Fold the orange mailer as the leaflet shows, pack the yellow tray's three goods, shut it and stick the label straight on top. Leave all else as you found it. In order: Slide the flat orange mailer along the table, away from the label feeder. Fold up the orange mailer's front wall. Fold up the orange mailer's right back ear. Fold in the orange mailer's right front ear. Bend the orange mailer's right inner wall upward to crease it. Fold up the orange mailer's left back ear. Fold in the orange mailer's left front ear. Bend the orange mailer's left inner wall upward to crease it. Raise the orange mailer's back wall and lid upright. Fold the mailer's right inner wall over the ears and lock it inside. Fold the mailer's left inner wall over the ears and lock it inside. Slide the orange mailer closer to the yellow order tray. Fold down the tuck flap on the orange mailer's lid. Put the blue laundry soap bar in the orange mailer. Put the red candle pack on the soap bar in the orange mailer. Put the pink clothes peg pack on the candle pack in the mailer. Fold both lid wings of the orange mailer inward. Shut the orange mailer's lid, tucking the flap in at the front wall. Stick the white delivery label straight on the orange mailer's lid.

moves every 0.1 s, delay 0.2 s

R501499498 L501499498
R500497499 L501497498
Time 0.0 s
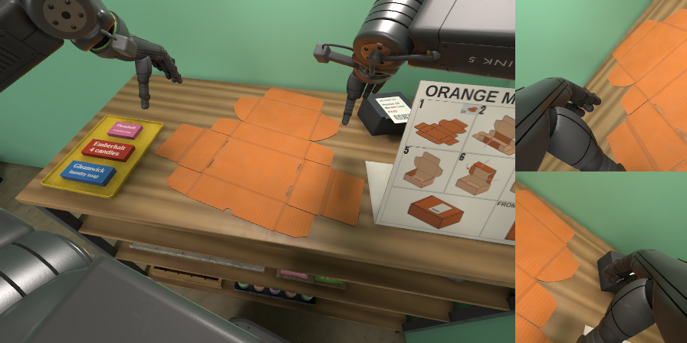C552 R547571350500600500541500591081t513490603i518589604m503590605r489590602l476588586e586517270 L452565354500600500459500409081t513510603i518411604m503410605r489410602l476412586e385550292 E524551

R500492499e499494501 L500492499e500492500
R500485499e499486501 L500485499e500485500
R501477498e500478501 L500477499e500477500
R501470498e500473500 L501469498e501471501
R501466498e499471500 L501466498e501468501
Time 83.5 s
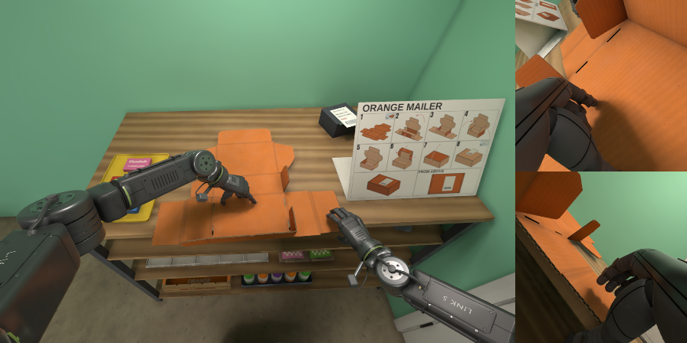C550 R556656332487581557462443573058t512504605i518574606m503574605r490575602l477575592e613598241 L485655351498600500400498492059t512508603i513410603m505463562r491467556l483468550e420587296 E497549

R488450502500496490500
R483449499500495489500t500503500
R475451497501495488500
R469454496501495487500t500504500
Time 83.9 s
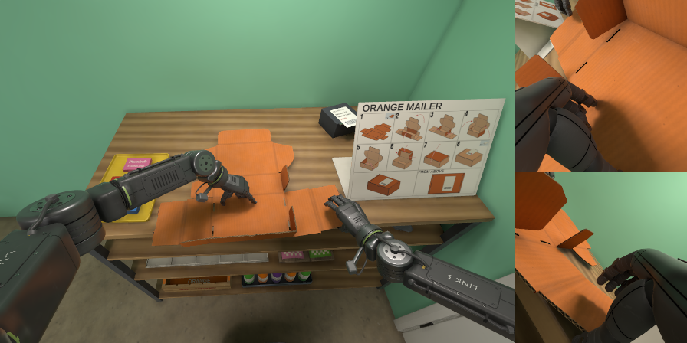C550 R553643335493582556455447572060t513501604i518574606m503574605r490575602l477575592e618588249 L484655351498600500400498492059t512508603i513410603m505463562r491467556l483468550e420587296 E497549

R463458495502494487500t499504500
R459463495502494487500t499504500
R456469494502494488500e485512529
R456475494502494489500
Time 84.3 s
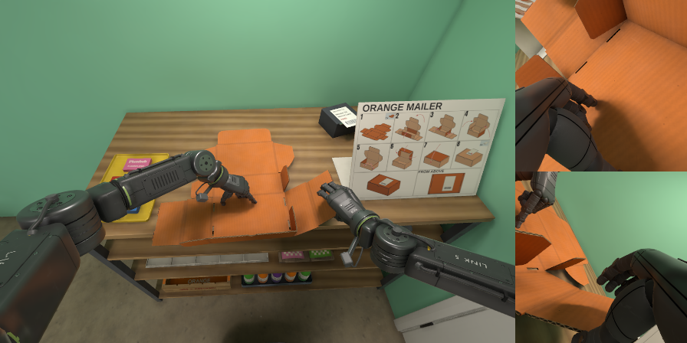C550 R544629334501582558445453568059t513503604i518574606m503574605r490575602l477575592e618585256 L485655350498600500400498492059t512508603i513410603m505463562r491467556l483468550e420587296 E497549

R458482492502495490500t499503500 Li502495497
R463489488502495492500
R475498478
R487505472501498497500
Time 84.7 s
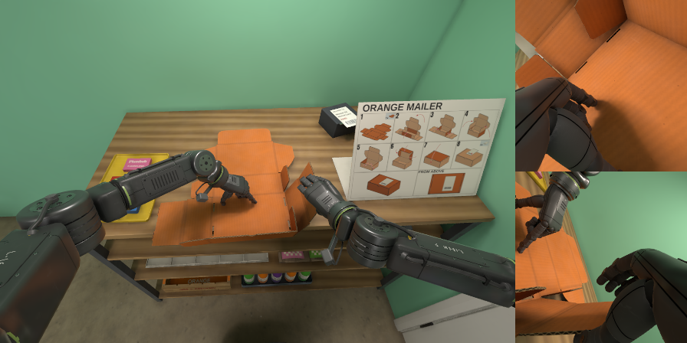C550 R530621332508580560435459564057t512505604i518574606m503574605r490575602l477575592e611591264 L485655350498600500400498492059t513508603i513410603m505463562r491467556l483468550e420587295 E497549

R496507475
Rt501499501
Rt501498500
R500501499
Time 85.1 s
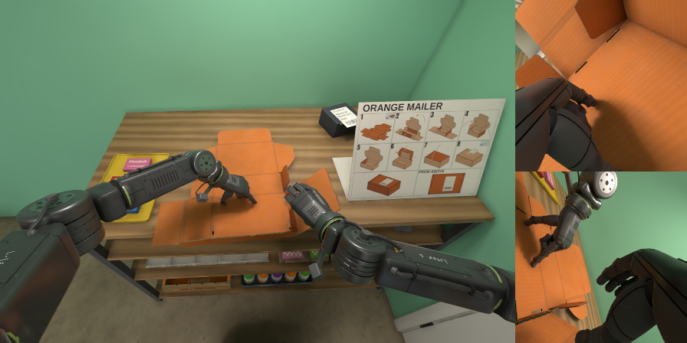C550 R525622324509579561432460562055t512506604i518574606m503574605r490575602l477575592e610594262 L485655350498600500400498492059t512508603i513409603m505463562r491467556l483468550e420587296 E497549

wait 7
Li503495498
hold
hold
hold
hold
hold
Li503496498
hold
Li502496498
Li502496498
Li502496498
Li502496498
Li502496498
Li502496498
Li502496498
Li502496498
Li502496498
Li502496498
Li502496498
Li502496498
Li502496498
Li502495498
hold
hold
Li502496498
Li502496498
hold
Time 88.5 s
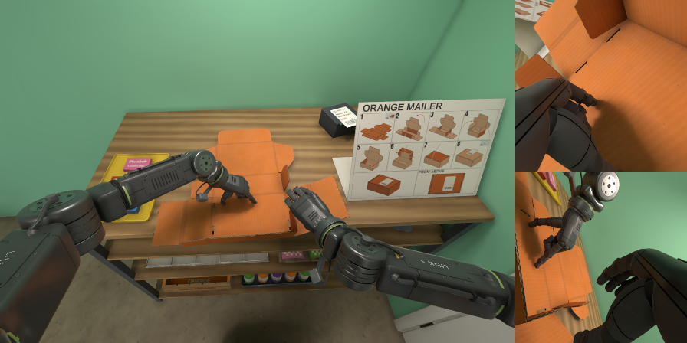C550 R525622324510579561432460562057t512504604i518574606m503574605r490575602l477575592e610595262 L485655350498600500400498492059t513508603i513409603m505463562r491467556l483468550e420587295 E497549

Li502496498
Li502496498
Li502496498
Li502496498
Li502496498
Li502496498
Li502496498
Li502496498
Li502496498
Li502496498
Li502496498
Li502496498
Li502496498
Li502496498
Li502496498
Li502496498
Li502496498
Li502496498
Li502496498
Li502495498
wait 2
Li502496498
R497500501t500497500i500503500m500503500r500503500l500504499 L499504497t502496503i501502501
R483499503498499500500t500491500i500509500m500509500r500509500l500507497 L497489500500499500500t501491499i500509501
R471498507496497500500l500507497 L493475504500497499500t501485491i500512497e486485501
R469499510491493499500 L487471510502491497500t500487488i500512496
R474500512486489498500 L482476514504486494500t499493489i500511489
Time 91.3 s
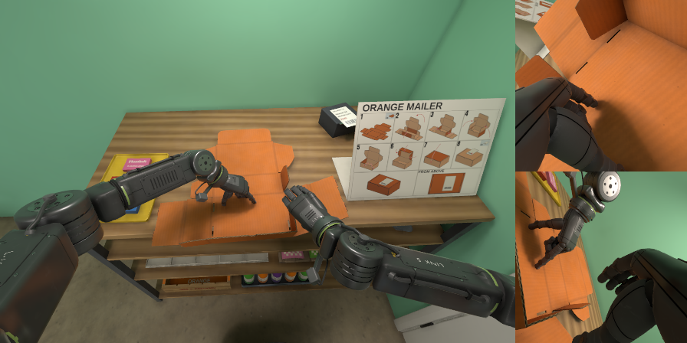C550 R521622324509580560432461562072t512497604i518582606m503581605r489582602l477581589e606597264 L484652350498600500400498491045t513498602i513418604m505463562r491467556l483468550e418585295 E497549

R480503514482487498500 L477486517505482493500i500505494
R484505516480485498500 L475492521505480492500i500504494
R486506517479485498500 L474495523505479492500t500496500i500504500r500500499
R486506518479485499500 L473496524506479491500t501488499i502513498m500500498r500500497l500500498
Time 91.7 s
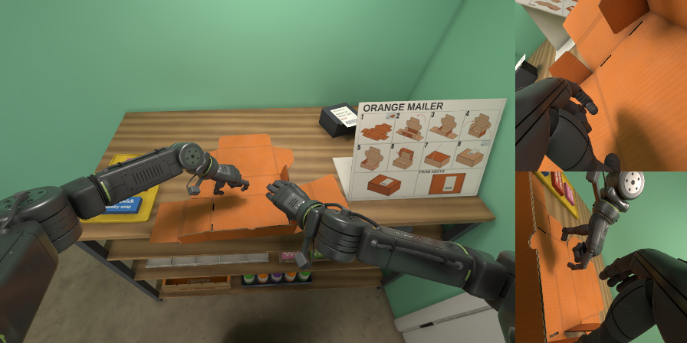C550 R514623329504589546423474558075t512495604i518584606m503583605r489584602l477583588e602595274 L478646356504600505404505474033t512491592i513428595m505463562r491467556l483468550e411583293 E497549

R486507517479485499500 L473497524506479491500t500498500i500502500m501500500r500500499l500499500
R487508516479485499500 L473497524506479492500t501495499i501506498m500500498r500499498l500499499
R487509515479485498500 L473496524506479492500t500504499i499497497m500500501r500500501l500500501
R489512514480486498500 L473496523506479492500t500506500i499496498r500500501
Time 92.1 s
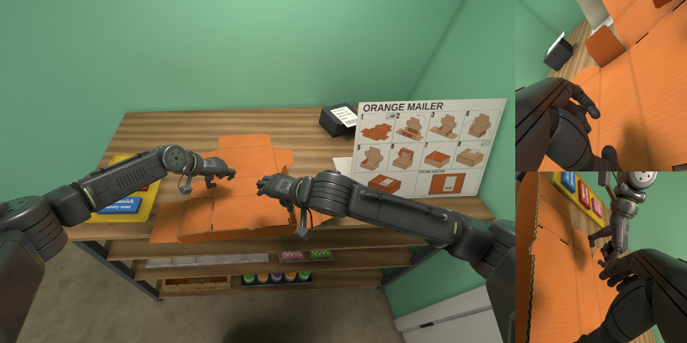C550 R509626334500597524413488549075t512495604i518584606m503583605r489584602l477583588e599589284 L470645364512599512413516453024t513485591i513435594m505463561r492466555l482467549e407584289 E497549

R489517514483488499500e477492524 L474497523506480492500i499494499
R489526512486490500500 L474497523506480492500e496501496
R491538509491494500500 L474497523506479492500t500501500
R495549505 L474497523506479492500
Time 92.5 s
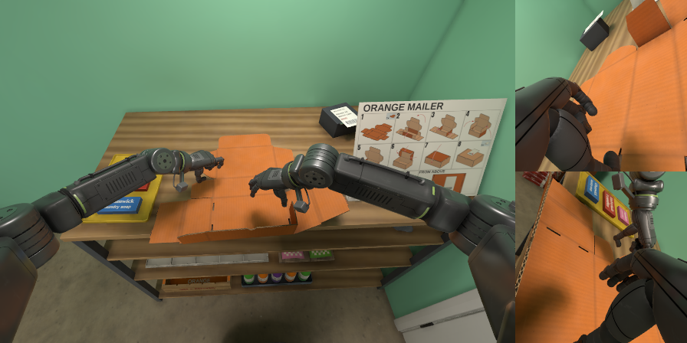C550 R506632338500600504407499537075t512495604i518584606m503583605r489584602l477583588e592585292 L461644372517596522428527436031t513491591i513431592m505463562r492466555l482467550e404585286 E497549

R498554501 L475497523506479492500
R500552499 L477501522506480492500
R500542499 L483509519505484494500
R501531498 L488518516503489496500
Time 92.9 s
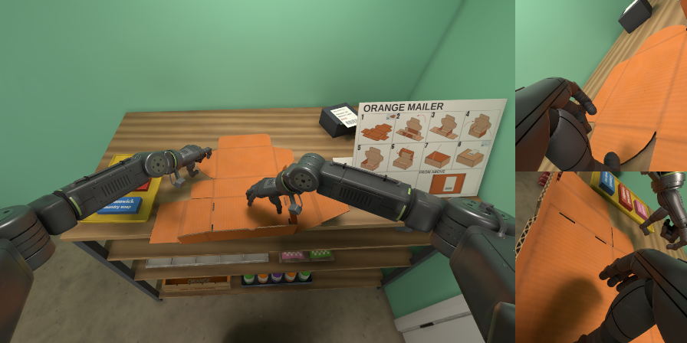C550 R504648339500600499406500534075t512495604i518584606m503583605r489584602l477583588e587591292 L453643381519593532448537423031t513491591i513430592m505463562r492466556l482467550e404585286 E497549

R500518498 L495526512
L499530509
L507525509
R502509499 L514516511
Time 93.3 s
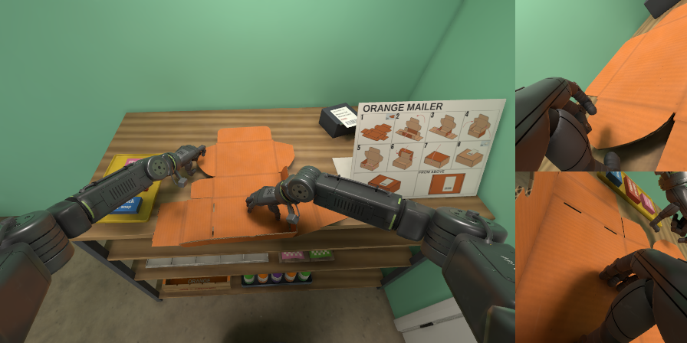C550 R504654340499600501406499534075t512495604i518583606m503582604r489584602l477583588e585594291 L450650387520591536457541420031t513491591i513430592m505463562r492466556l482467550e411593287 E497549

Rm501502502 L519507513
L519500513501500500500
Rt501502501 L514490508503500499500
Ri500499499m500503502 L508482502504500498500
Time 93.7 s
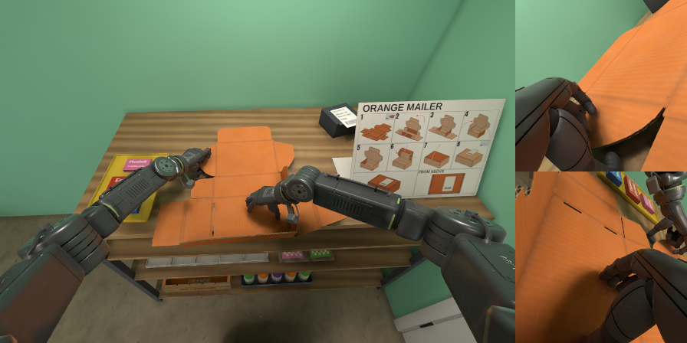C550 R504654341499600501406499534075t513495604i518583606m504582604r489584602l477583588e585594291 L455654390520591536457541420031t513491591i513430592m505463562r492466556l482467550e421596290 E497549

Rm500503502 L503476497506500497500t499500500
L502475494508500496500
Ri500501500m499504502 L502476492509500495500e475497489
L500478490508501495500e477500487
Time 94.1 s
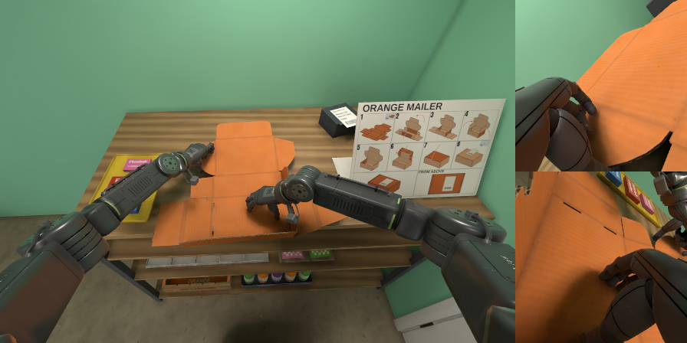C550 R504654341499600501406499534074t513495605i518582605m504582605r489584602l477583588e585594291 L457648391522588541458547422032t512491591i513430592m505463562r492466556l482467550e417595289 E497549

L491483486504503497500t499500499e478502484
Rm499505502 L483488482501507499500e478504481
L476492478498509501500t500500499e477502480
Rm499505502 L475494476496511502500e477500482
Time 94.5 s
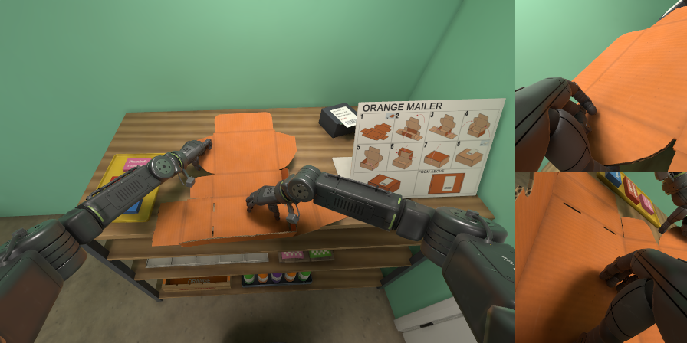C550 R504654341499600501406498534074t513495605i518583605m504582605r489584602l477583588e585594291 L455642387526585546458553427032t511491591i513430591m505463562r492466556l482467550e409595284 E497549

L479497476494512504500t501500500
L486500478492514506500
Rm499506502 L492503478491516507500
L495505480491515508500
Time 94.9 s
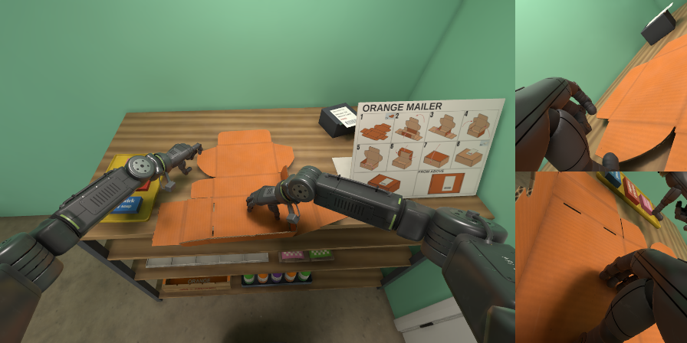C550 R504654341498600501406498534074t512496605i518583605m503582605r489584602l477583588e585594292 L448640379529588538447548430031t512491591i513430591m505463562r492466556l482467550e402594279 E497549

Rm499506501 L497504486493511505500
Rt500501500 L498502493
Rm499507501 L499501498498502501500
Rt500501499
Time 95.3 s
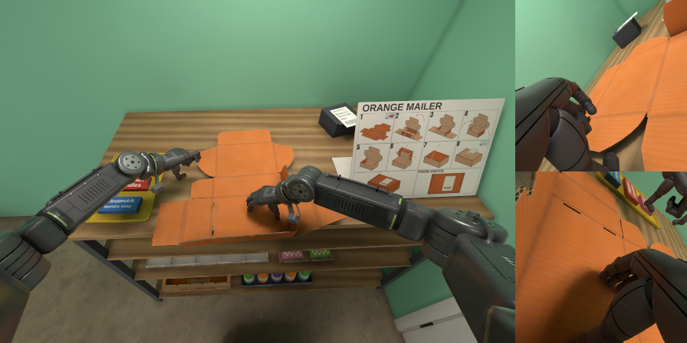C550 R504654341498600501406498534074t513496605i518583605m503582606r489584602l477583588e585594292 L447641374527592527435538435031t512491591i513430591m505463562r492466556l482467550e400592279 E497549

Rm499507501
hold
L500508500499500501500
Rm499507500 L500518501497500503500
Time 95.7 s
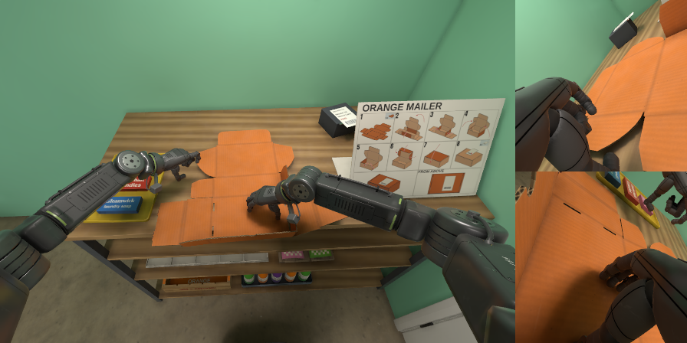C550 R504654341498600501406498534075t512496604i518583605m504583606r489584602l477583588e585594292 L446642373527593527434538435031t512491591i513430591m505463562r492466556l482467550e400592279 E497549

Rt501501501 L500528501496500504500
L501531502496500504500
L502529501497500503500
L502525501
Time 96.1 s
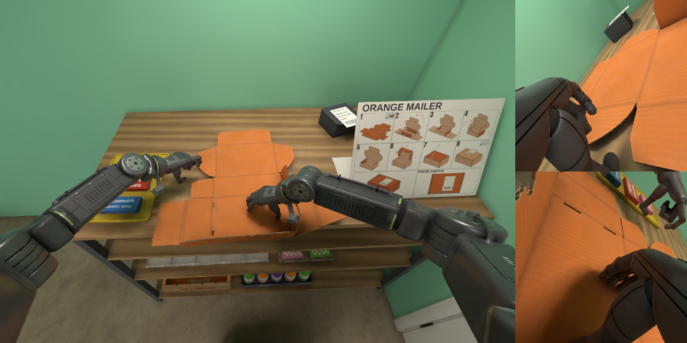C550 R504654341498600501406498534075t513495604i518583605m504583605r489584602l477583588e585594292 L446649374524594524433533434031t512491591i513430591m505463562r492466556l482467550e404594281 E497549

Rm499508501 L505518501
L510511501
L515505501
L517501501
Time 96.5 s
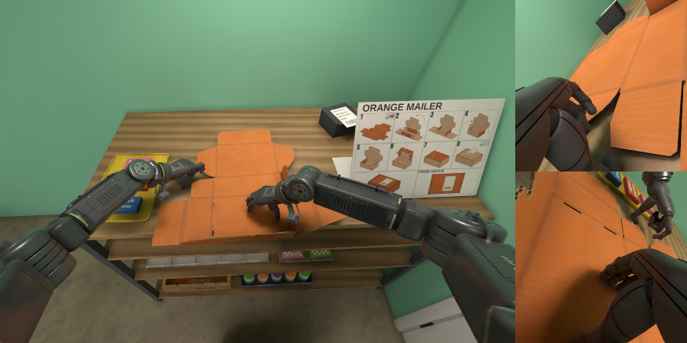C550 R504654341499600501406498534075t513496604i518583605m504583605r489584602l477583588e585594292 L448655374522595522433532433031t512491591i513430591m505463562r492466556l482467550e408596282 E497549

L516493500501500498500
L515481499504500495500t504499500e490496496
Rm499509501 L517469497505500495500t507499500
Rt500502501m500510501 L521464495504500496500t509498500
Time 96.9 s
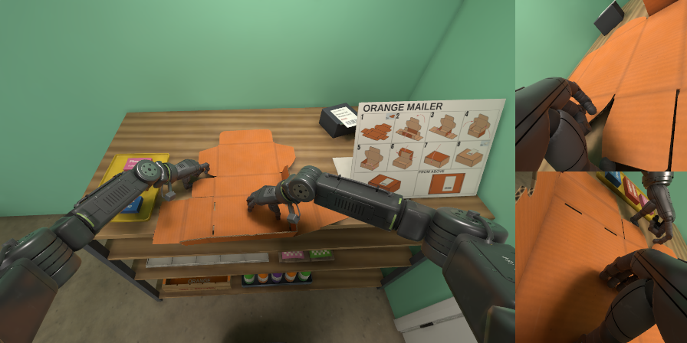C550 R504654341498600501406498535075t513494604i518583605m503581605r489584602l477583588e586594291 L452654374523594523433533434033t506492591i513430591m505463562r492466556l482467550e408596282 E497549

Rm500511501 L529466496t511498500
Rt500503501m501512500 L536474498499500499500t512498500
L542484501497500502500t513499500
L545493504494499505500t511500500
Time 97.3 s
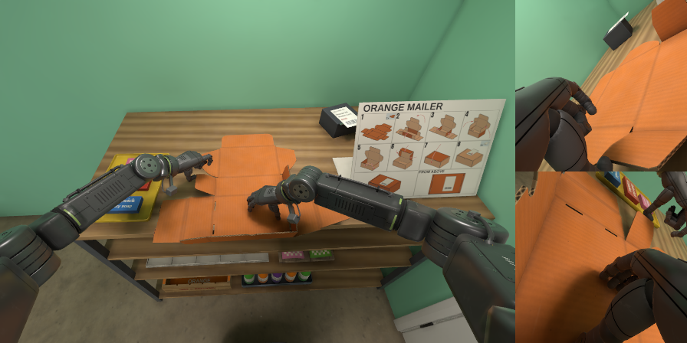C550 R504654341498600502406498535074t513495605i518583605m502581605r489584602l477583588e586594292 L459642373526593526433537435031t509490591i513430591m505463562r492466556l482467550e403591283 E497549

Rm501511500 L543500505492499507500
Rm501511500 L540508505491499509500
L536516505491500509500t502500500
Rt499500499 L530522506491500509500t501501500
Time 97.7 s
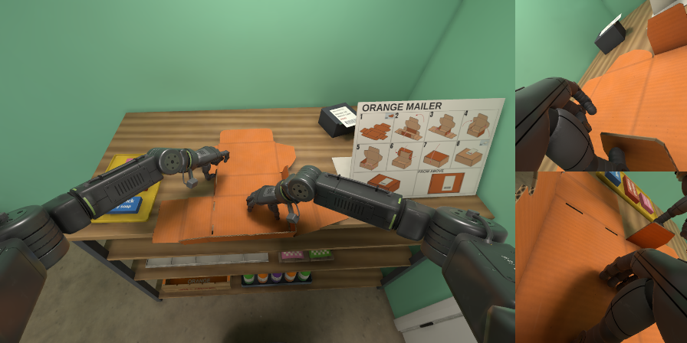C550 R504654341499600501406499535074t513496605i518583605m503583605r489584602l477583588e585594292 L472642374519596519432527432031t519490591i513430591m505463562r492466556l482467550e409587290 E497549

Rm502511500 L524525506492500508500t499501500
L518526505493500507500t498501500
Rt498500500 L514511503495500505500t497500500
L511487502t497500500e507487509
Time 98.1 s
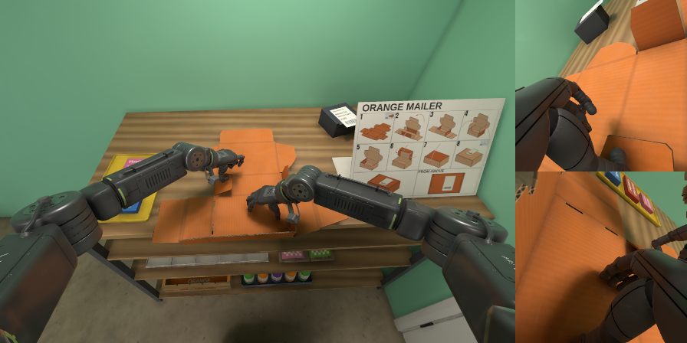C550 R504654341499600501406498535074t514496604i518583605m503583605r489584602l477583588e585594291 L481650375510599509430513430032t519491591i513430591m505463562r492466556l482467550e421587296 E497549

L505467492500499501500t496500500
L497458477503497498500t495500500
Rm501507501 L488461460505495496500t495500499
Rt497501500m500504501 L480467447506493494500t497500500
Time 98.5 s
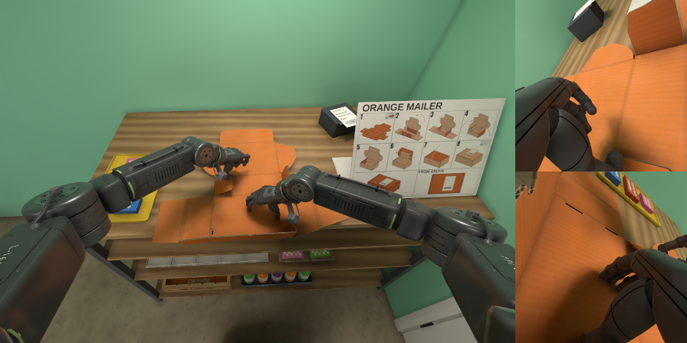C550 R504654341499600501406499535078t513495604i518583605m504588605r489584602l477583588e585594291 L483643373508599509430512429032t514491591i513430591m505463562r492466556l482467550e419583297 E497549

Rm500502501 L470478442506491494500t499500500
Rm500501501 L461489443504489495500t501500500
Rm500500501 L453499445503488496500
Rm500499501 L449505447502487498500
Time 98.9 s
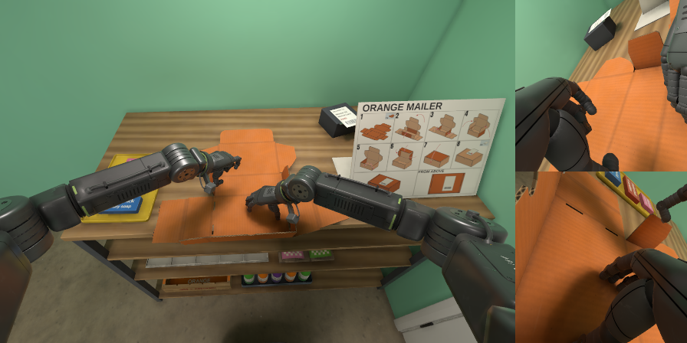C550 R504654341499600501406498535078t513495604i518583605m503589605r489584602l477583588e585594292 L475634357512598517438521424032t512491591i513430591m505463562r492466556l482467550e399583285 E497549

Rm500498501 L448507448501487499500
Rm501497501 L448508448501486499500
Rm501496501 L450511446501485499500
Rm501495502 L454514444503483499500
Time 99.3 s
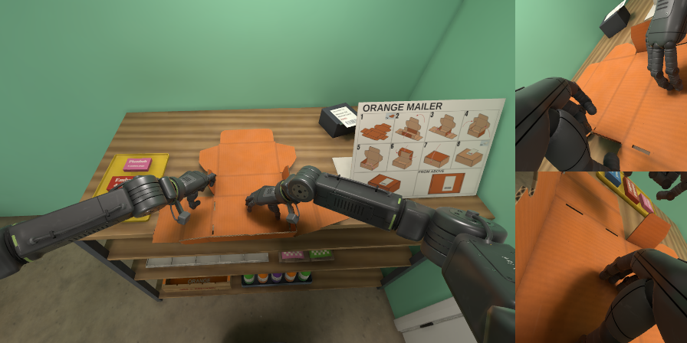C550 R504654341499600501406498535079t512494604i518583605m503588605r489584602l477583588e585594292 L459636340512597521450524417032t513491591i513430591m505463562r492466556l482467550e385584266 E497549

Rt498503501m501494502 L461518440504481499500
Rm501494502 L467522437506479498500
Rt499504501m501493502 L477525435507479498500
Rm501492502 L485526435508480498500e497503456
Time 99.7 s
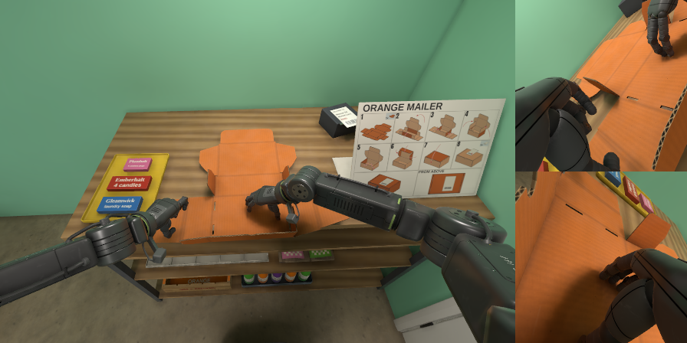C550 R504654341499600501406498535079t512494604i518583605m503587605r489584602l477583588e585594292 L445641322509596527469528409032t513491591i513430591m505463562r492466556l482467550e377582246 E497549

Rt499505501m501491502 L500527437508482498500e504514464
L514528441508484499500e513528470
Rm501490502 L528527458506488499500
Rt499506501m501489502 L538523480
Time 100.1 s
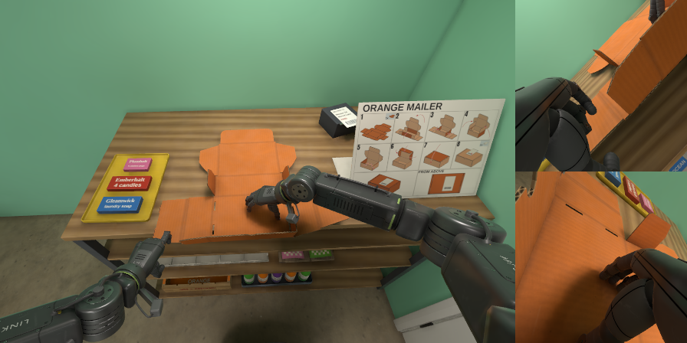C550 R504654341499600501406498535079t512494604i518583605m503587605r489584602l477583588e585594292 L443650302504593536489537408032t513491591i513430591m505463562r492466556l482467550e377585233 E497549

Rm501488502 L536516497
Rm501487502 L524510503
Rt499507501
Rm501486502 L504501501500500500500
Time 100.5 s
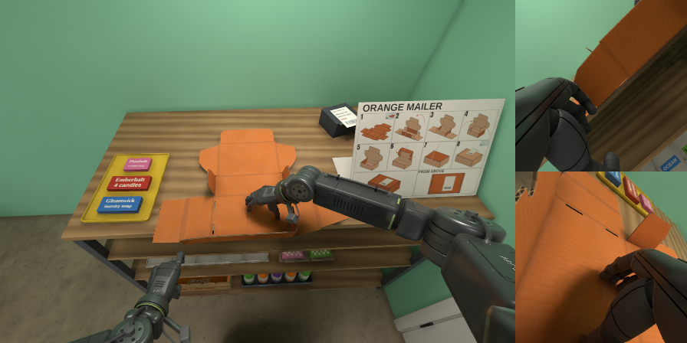C550 R504654341499600501406498535079t512494604i518583605m503587605r489584602l477583588e585594292 L453656298503592540495540408032t513491591i513430591m505463562r492466556l482467550e385598230 E497549

Rt499508501m501485502
Rm501484502
hold
Rt500509501m501483501
L500501501
Rm502482501 L501501502
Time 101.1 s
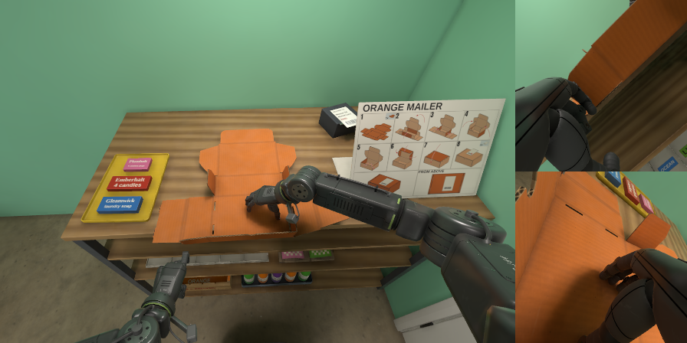C550 R504654341498600501406498535079t512494604i518583605m503586605r489584602l477583588e585594292 L454656298503592540495540408032t513491591i513430591m505463562r492466556l482467550e386599230 E497549

Rt500510502m502481501
hold
hold
Rt500510502
Rm500486502 Lt500500501i500499502m500500501
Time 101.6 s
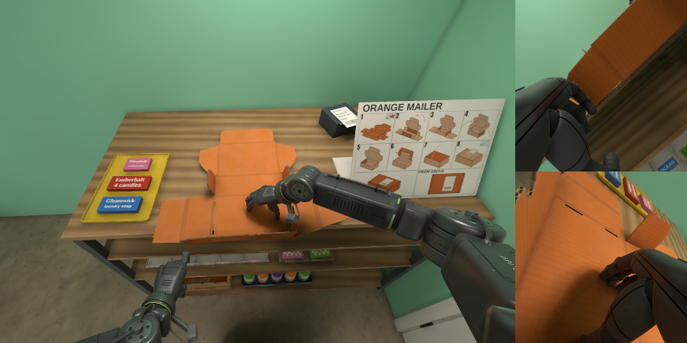C550 R504654341498600501406498534075t512495604i518583605m504582605r489584602l477583588e585594292 L454656298503592540495540408032t513491591i513430591m505463562r492466556l482467550e386600231 E497549

Lt501504507i500495508m500499512r500500503l500500501
Rm500487502 Lt502510511i502487512m499487530r499498524l502503512
Lt500516511i503484510m498461540r497474544l499490534
Rm500488501 Lt499515506i504488505m499451530r498447541l495462539
Lt500510502i504495501m500460513r499446522l491445523
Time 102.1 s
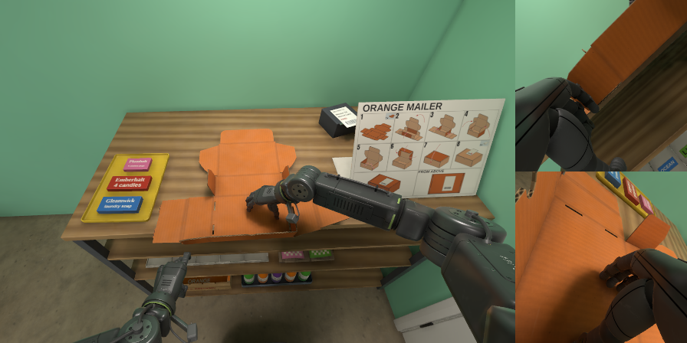C550 R504654341498600501406498534073t512496605i518583605m504581606r489584602l477583588e585594292 L454656298503592540495540408054t514501602i514416604m504452593r491465580l484470565e386600231 E497549

Rt501508501 Lt499504500m500481501r500470504l495457504
Rm500489501 Li501499500m500492499r500487498l500480495
Rt501507501 Ll501491496
Rm500490501 Lt500499500i500502501m500501500r500498499l500497499
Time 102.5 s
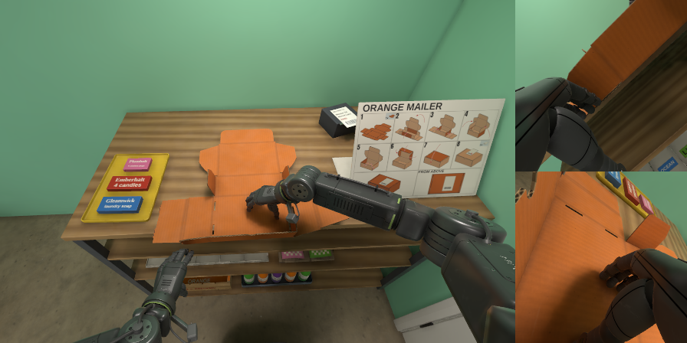C550 R504654341498600501406498534073t512496605i518583605m504581606r489584602l477583588e585594292 L454656298503592540495540408081t513510603i518411604m504412605r490413603l476417588e386600231 E497549

L499496508499501500500t500494501i500508501m500507500r500506500l500506503
L497490521496502501500t500489501i500512501m500512500r500512500
Rm499491501 L497485533494503501500t500485501i500512500m500512500r500512500l500510504
Rt502507501 L499483539493503501500t500487500i500511500m500512500r500512500l500507502
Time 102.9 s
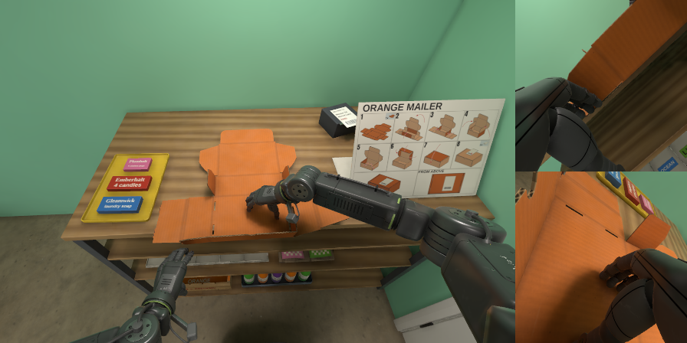C550 R504654341498600501406498534073t512496605i518583605m504582605r489584602l477583588e585594292 L453655300503592539494539408074t513504604i517419606m504418605r489417602l477419590e386599232 E497549

Rt502506501 L505483540492503500500t500496500i500501500m500502500r500506500l500504501
Rm500492501 L512484538492502500500t501483499i500509500m500506500r500506500l500503500
L520486532493502501500t502471495i500516498m500509499r500503500l500502500e513509533
L526488523t502469493i500518498m500510499e517513530
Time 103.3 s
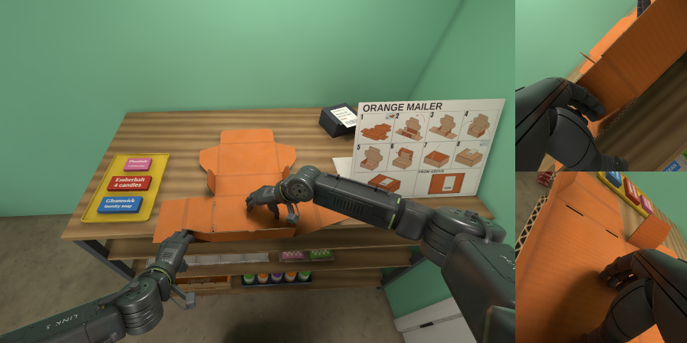C550 R504654341499600501406498534073t512496605i518583605m503581605r489584602l477583588e585594292 L454650312503595530491531405052t513492605i517428606m503428605r489428602l477427592e386599241 E497549

Rt503506501m500493502 L530491515497502501500t499510501i500496500m500499500
L531493509497501500500i500488501
Rm499494502 L531496505498502500500i501485501
L530498503t500509500i501490500
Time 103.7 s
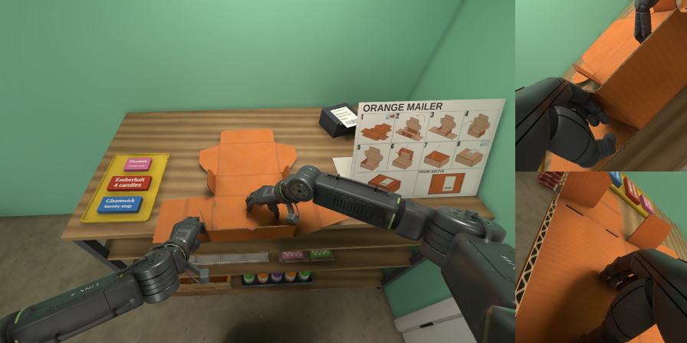C550 R504654341499600501406498534073t512496605i518583605m504582605r489584602l477583588e585594292 L463647318503597526490526404036t513482604i517435605m503432605r490430602l477428592e392603249 E497549

Rt503505501m499494502 L529499502499502501500
L527500502498502501500
Rm499494502 L522500502
Rm499495502 L513500501i501501500
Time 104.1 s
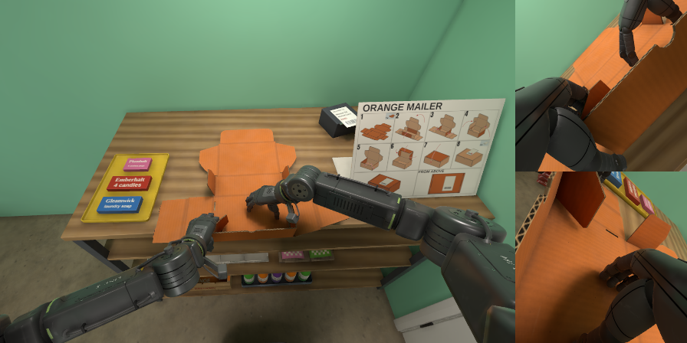C550 R504654341499600501406498534073t512497605i518583605m504582605r489584602l477583588e585594292 L472646319503597524488524404050t513491604i518426605m503431605r490430602l477428592e399608253 E497549

Rt503504501 L506500500499500500500i501502500
Li501503500
Li500503500
Rt503503500m499496501 Li500503500
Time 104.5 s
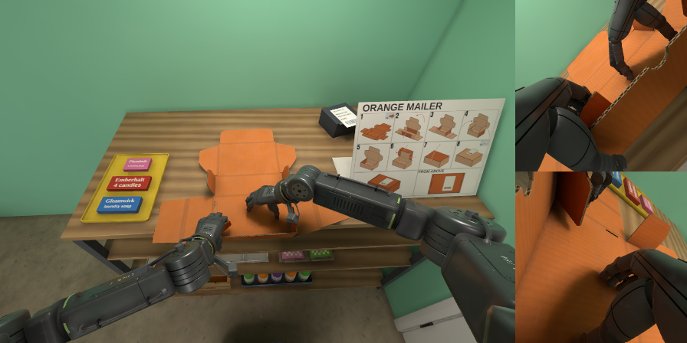C550 R504654341499600501406498534073t512497605i518583605m504582605r489584602l477583588e585594292 L475646319503597523487523404050t513491604i518427605m503431605r490430602l477428592e401610255 E497549

Li500503500
Li500503500
Li500503500
Rt504503501m499497502 L501500500t500497500i500501500m500503500r500503500l500503500
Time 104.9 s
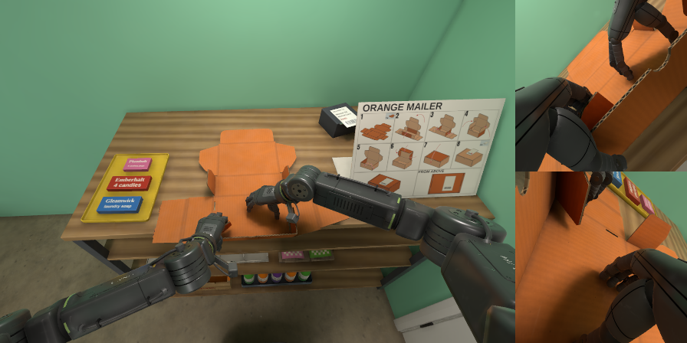C550 R504654341499600501406498534073t512496604i518583605m504582605r489584602l477583588e585594292 L475646319503597523487523404049t513491604i518429605m503431605r490430602l477428592e401610255 E497549

Rt504502501 L506501500500501500500t500491500m500508500r500508500l500509500
L512501501500502500500t500488500m500512500r500512500l500512500
L514502501t500493499i500505500m500500499r500503500l500503500
L513502501t501484496i499512499m500499499
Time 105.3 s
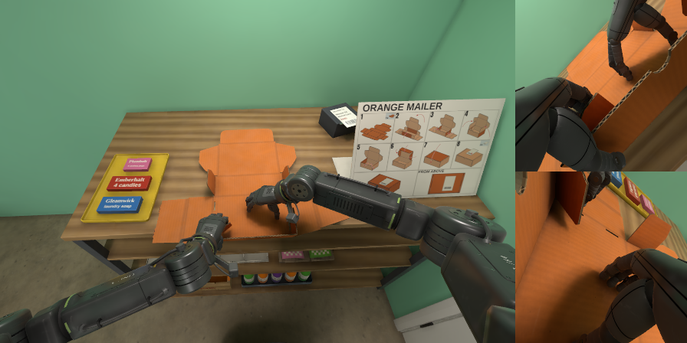C550 R504654341499600501406498534073t512497604i518583605m504582605r489584602l477583588e585594292 L476646319503597523487523404038t513484604i518430605m503438605r490437602l477436592e402611255 E497549

Rm499498502 L509501500t502475491i499518497m500501498
Rt504501501
Lt502485495i500511498m500508499r500501500l500501500
Rm498499502 Lt501495499i500507499m500507500r500507500l500507500
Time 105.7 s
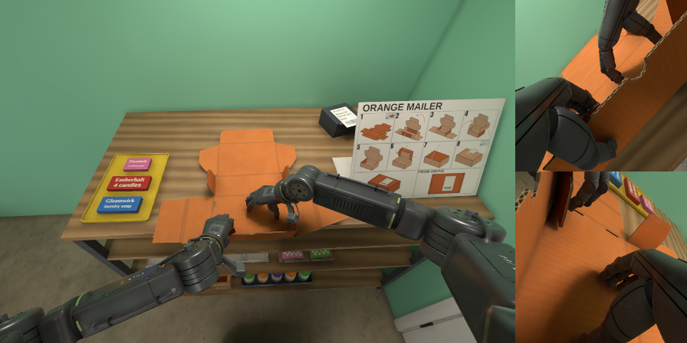C550 R504654341499600501406498534073t512497605i518583605m504582605r489584602l477583588e585594292 L479647319503597523486523404011t513466600i517444603m503439603r489436602l477435592e405612256 E497549

Lt501495499i500508499r500509500l500508500
Rt504500500 Lt501493498i500509498m500505500r500510500l500509500
Lt500496499i500506499m500502500
Lt500500501i500504500m500501501r500504500l500504500
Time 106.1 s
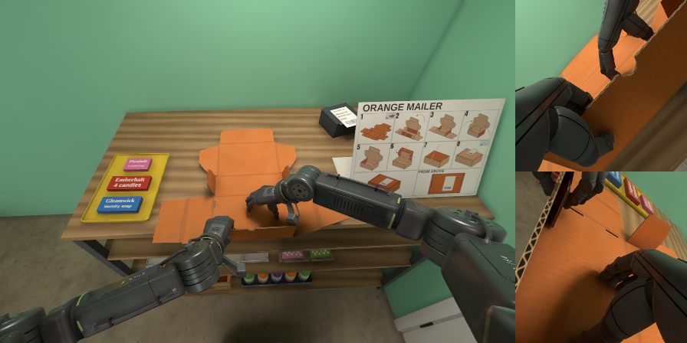C550 R504654341499600501406498534073t513497605i518583605m503582605r489584602l477583588e585594292 L479647319503597523486523404008t513466601i517446604m503446603r489445602l476443592e405612256 E497549

Rm499500501 Lt500501501i501503500m500499501r500502500
Rt504500499 L501498500t500502502i501502500r500502500l501502500
L500487499500501497500t500502501r500502500l501502500e494494503
L499473498501502494500t500502501i500501500r500502500l500502500e489490503
